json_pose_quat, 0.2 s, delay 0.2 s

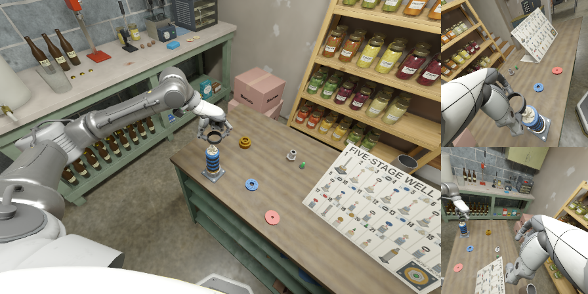R 563 -338 548, -15 25 -96, 86 50 0, 38, tips 13 14 127, 17 88 129, 7 47 80, -11 43 71. L 563 172 216, -12 -5 -99, -45 89 1, 31, tips 14 -18 125, 16 -81 124, 7 -49 68, -11 -47 60. Base. Camera 129 21 708, 62 18 -76, 28 -96 0
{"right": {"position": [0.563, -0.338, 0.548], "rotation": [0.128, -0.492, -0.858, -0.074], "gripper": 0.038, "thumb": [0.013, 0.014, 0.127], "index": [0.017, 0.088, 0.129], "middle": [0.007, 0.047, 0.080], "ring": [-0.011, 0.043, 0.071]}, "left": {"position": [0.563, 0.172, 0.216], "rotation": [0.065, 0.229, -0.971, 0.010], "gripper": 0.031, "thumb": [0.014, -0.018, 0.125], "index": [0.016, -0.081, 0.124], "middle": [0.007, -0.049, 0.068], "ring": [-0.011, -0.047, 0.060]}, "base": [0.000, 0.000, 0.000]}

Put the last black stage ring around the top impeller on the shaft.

{"right": {"position": [0.564, -0.338, 0.548], "rotation": [0.128, -0.492, -0.858, -0.073], "ring": [-0.011, 0.044, 0.070]}, "left": {"position": [0.553, 0.178, 0.173], "rotation": [0.070, 0.229, -0.971, 0.007], "gripper": 0.016, "thumb": [0.014, -0.029, 0.123], "index": [0.017, -0.072, 0.121], "middle": [0.007, -0.048, 0.068]}}
